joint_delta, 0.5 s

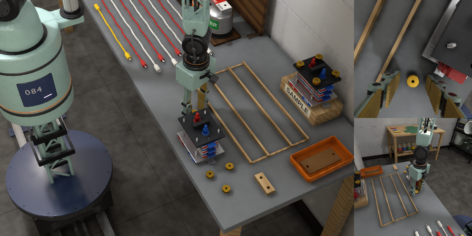R joints -54 53 124 3 2 32, 388 496 28, 0 0 -100, 33 -95 0, 60. Torso joints 233. Base. Camera 1487 -120 1428, -59 29 -75, 45 89 -1

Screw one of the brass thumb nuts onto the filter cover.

R500500501500498500455 B500500500
